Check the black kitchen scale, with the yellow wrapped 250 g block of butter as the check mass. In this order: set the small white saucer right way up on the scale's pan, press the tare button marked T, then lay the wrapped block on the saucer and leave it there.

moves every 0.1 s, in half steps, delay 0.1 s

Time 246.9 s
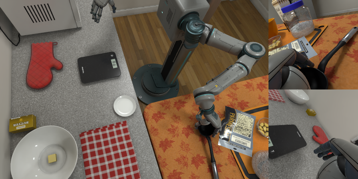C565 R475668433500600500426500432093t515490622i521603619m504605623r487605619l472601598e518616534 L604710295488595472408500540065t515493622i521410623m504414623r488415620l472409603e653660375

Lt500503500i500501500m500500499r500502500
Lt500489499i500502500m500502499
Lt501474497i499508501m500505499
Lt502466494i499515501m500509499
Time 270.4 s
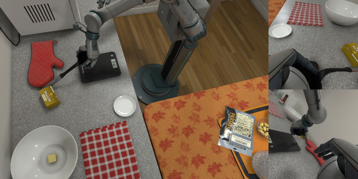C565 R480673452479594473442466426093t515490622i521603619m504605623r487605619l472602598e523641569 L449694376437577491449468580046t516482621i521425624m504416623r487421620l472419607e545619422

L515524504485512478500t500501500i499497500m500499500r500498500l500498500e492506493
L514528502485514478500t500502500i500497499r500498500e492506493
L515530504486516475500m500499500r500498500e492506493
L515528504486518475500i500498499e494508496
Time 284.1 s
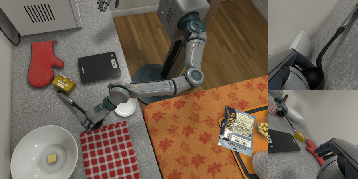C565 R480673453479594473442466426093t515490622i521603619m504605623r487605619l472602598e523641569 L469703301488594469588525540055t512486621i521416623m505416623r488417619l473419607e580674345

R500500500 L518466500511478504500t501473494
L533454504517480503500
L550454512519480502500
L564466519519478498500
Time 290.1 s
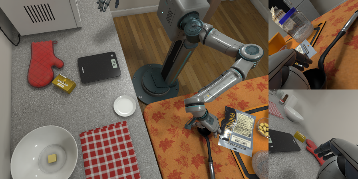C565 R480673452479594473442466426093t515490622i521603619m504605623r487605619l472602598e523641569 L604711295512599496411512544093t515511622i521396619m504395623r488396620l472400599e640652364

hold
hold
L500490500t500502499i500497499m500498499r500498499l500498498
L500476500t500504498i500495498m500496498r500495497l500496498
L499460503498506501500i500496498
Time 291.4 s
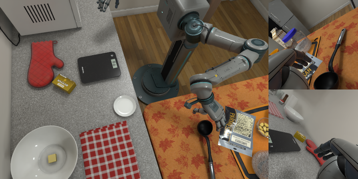C565 R480673453479594473442466426093t515490622i521603619m504605623r487605619l472602598e523641569 L598691303510599493427513567093t515515619i521391616m504390620r488390617l472394595e647650372

hold
hold
hold
Rt517510503i501507497m500503499r500501500
Rt545535498i502520490m500512497r499507497l499502499
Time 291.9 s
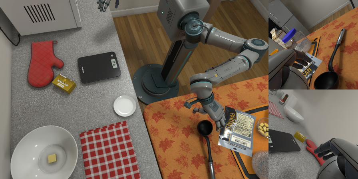C565 R480673453479594473442466426093t515490622i521604619m504605623r487606619l472602598e523641569 L598691303510599493427512567093t515515619i521391616m504390620r488390617l472394595e647650371

Rt558564481i504526483m500531486r498519490l496506496
Rt539584461i504528478m500537479r496527482l492512490
Rt501580454i503518483m501525484r496526479l491513488
Rt480553468m501512490l493512487
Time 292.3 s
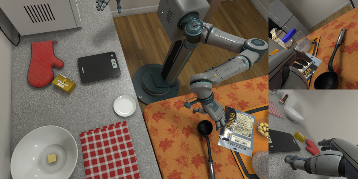C565 R480673453479594473441466426057t580565597i525634599m504640607r484629606l466611592e523641569 L598691303510599493427512567093t515515619i521391616m504390620r488390617l472394595e647650371

Rt484522488i501500499m500507492l497504495
Rt494502501i497489511m500499501r499503497l499502497
Rt495487510i491461526m499469519r500483514l500494506
Rt486473512i492432526m500416517r503436522l504466518
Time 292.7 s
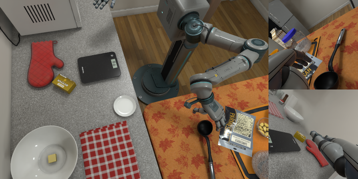C565 R480673453479594473442466426025t561599578i524632601m504645602r482639595l461618584e523641569 L598691303510599493427512567093t515515619i521391616m504390620r488390617l472394595e647650371

Rt475462506i496427513m501403490r507407500l513431510
Rt469458494i499453501m502426468r508416472l516428487
Rt477470492l511450474
Rt486483495i500495499l508481479
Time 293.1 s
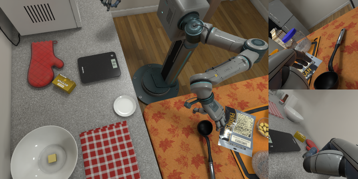C565 R480673453479594473442466426000t531556584i517556621m505542597r490540596l472543590e523641569 L598691303510599493427512567093t515515619i521391616m504390620r488390617l472394595e647650371

Rt495496497i500497499m501497494r501495492l505495491
Rt497497498i500496499r500497493l502498493 L498500501500502500500
Rt498498499i500496499r500498494 L487500501501510502500
Rl501499496 L474500506501518502500
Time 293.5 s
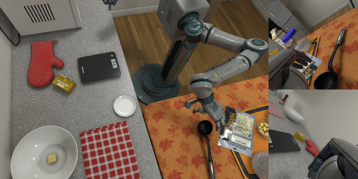C565 R480673452479594473442466426000t522546580i517552620m506537588r491531581l480533573e523641569 L598691303510599493428512568093t515515619i521391616m504390620r488390617l472394595e647651371

Rm500500499r500500498 L457500511503522501500
L445500515503524501500t500501500m500499500r500499500l500499499
L432500516503528501500
L423500519503530501500t500503499i500498499m500498499r500498499l500498498
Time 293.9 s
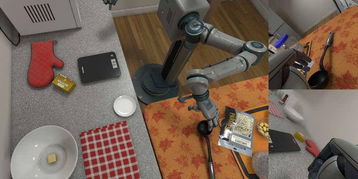C565 R480673453479594473442466426000t521545580i518550619m506537588r491531578l480532571e523641569 L588691305508599493440511580093t515515619i521391616m504390620r488389617l472393595e645654368

L419500520503532501500t500502499
L421500519503532501500t500503498i500497498m500497498r500497498l500497498
L421500519503532501500t499502499
L422500521503534501500t500503499i500497498m500497498r500497498l500497498
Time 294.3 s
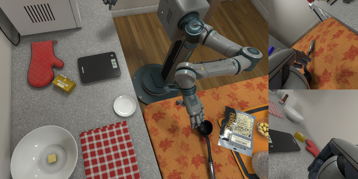C565 R480673452479594473442466426000t521545580i518550619m506537588r491531578l480532571e523641569 L570691309506600493462509592093t515518618i521389614m504387618r488386615l472391593e639657361

L420500522503536501500t500502499r500498498
L421500519503536501500t500503499i500496498m500497498r500497497l500497497
L421500519503536501500t500503498l500498498
L421500519503536501500t500504498i500497497m500497497r500497498l500497497
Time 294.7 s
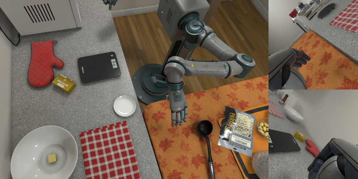C565 R480673453479594473442466426000t521545580i518550619m506537588r491531578l480532571e523641569 L553691314505600494488507599093t515521617i521385612m504384616r488383612l471388590e631662355

L419500520504536503500i500498498m500498498
L421502519504534503500t500504499i500497498m500497498r500497498l499497498
L422502521501534502500
L422502521501534502500t500503499i500497498m500496498r500496497l499498498
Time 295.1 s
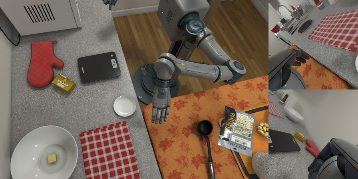C565 R480673452479594473442466426000t521545580i518550619m506537588r491531578l480532571e523641569 L535691318502600495515504599093t515525615i521382610m504381614r488380610l471385588e621666349

L421502519503534501500t501502498i500498498
L421502519503534501500t500502496i500498498m500498498l500498498
L423506520504532503500t500501498m500499499
L425512519504530503500t503501497
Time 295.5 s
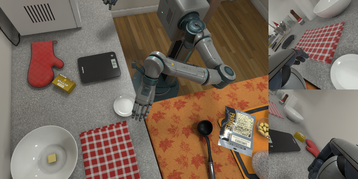C565 R480673452479594473441466426000t521545580i518550619m506537588r491531578l480532571e523641569 L518691322501600497540503592093t510526614i521379608m504377612r487377608l470383586e610669346

L437520516501528502500
L452528511501526502500
L474530506501524502500
L492526502501520502500t502500499
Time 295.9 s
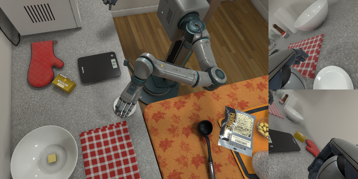C565 R480673453479594473442466426000t521545580i518550619m506537588r491531578l480532571e523641569 L505696325500600498558501581093t514528611i521379607m504377611r487377608l470382585e604671345

L500516500501512502500
hold
hold
L501518502
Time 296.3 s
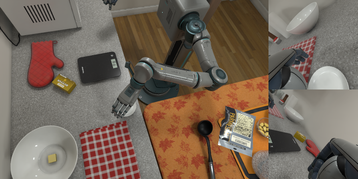C565 R480673452479594473442466426000t521545580i518550619m506537588r491531578l480532571e523641569 L504699325499600499564502577093t515528611i521379607m504377611r487377608l470382585e606671345

L500536504
L501548502
L501554502
L501546502
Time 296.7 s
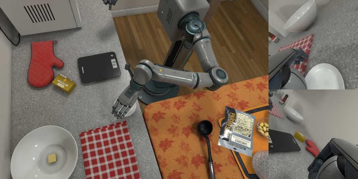C565 R480673453479594473442466426000t521545580i518550619m506537588r491531578l480532571e523641569 L504707326499600499564501577093t515528611i521379607m504377611r487377608l470382585e607671345

L500532500
L500516500
hold
hold
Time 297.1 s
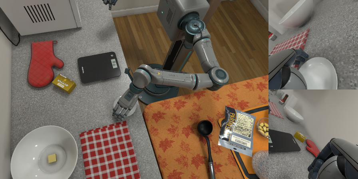C565 R480673453479594473442466426000t521545580i518550619m506537588r491531578l480532571e523641569 L504713326499600499564501577093t515528611i521379607m504377611r487377608l470382585e608671345

Lt501500502i500506505m500506505r500506505l501505505
Lt501494507i500512508m500512508r500512509l501511510
Lt500488507i500513508m500513508r500513508l501511509
Lt500489505i500512507m500512507r500512507l501511508
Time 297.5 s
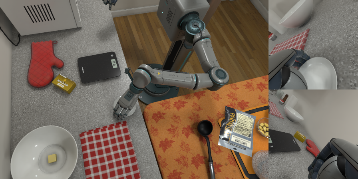C565 R480673453479594473442466426000t521545580i518550619m506537588r491531578l480532571e523641569 L504712326499600499564501577093t515525615i521389614m504387618r488387615l471392594e608671345

Lt500490504i500500501m500505503l500505504
Lt500500501i500497498m500506503l500504503
Lt500504498i500503501m500503500l500503502
Lt500496500i500509504m500506502r500502501l500501501
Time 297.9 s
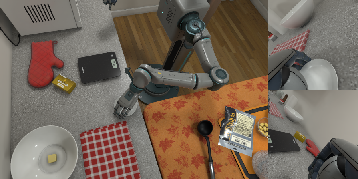C565 R480673453479594473442466426000t521545580i518550619m506537588r491531578l480532571e523641569 L504712326499600499564502577093t515522617i522390615m504390621r487393619l472398598e608671345

Lt500494501m500507502
Ll500503502
Li499505502m500507502
Lt499495501i499507502r500501500l500504502
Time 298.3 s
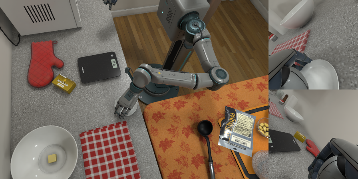C565 R480673453479594473442466426000t521545580i518550619m506537588r491531578l480532571e523641569 L504711326499600498564502577093t516519618i522394618m504392622r487394620l472401600e608671345

Lm500507501
hold
hold
L500498500
L500482500502502499500
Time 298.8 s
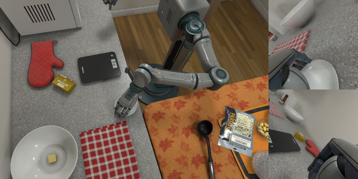C565 R480673453479594473442466426000t521545580i518550619m506537588r491531578l480532571e523641569 L504711326499600499564502577093t516518618i521395618m504393622r487395619l472403601e608671345

L494458507502508499500
L486444518500514500500
L468444544500518500500
L451458565500520500500
